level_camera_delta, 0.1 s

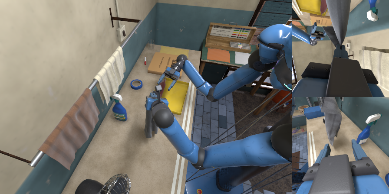R 113 710 727, -57 39 -72, -81 -14 57, 71. L 28 585 524, -16 43 89, -97 -22 -6, 4. Base. Camera 1845, -1 75 66, 100 1 0

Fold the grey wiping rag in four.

R500500500 L500500500500500500502 B500500500
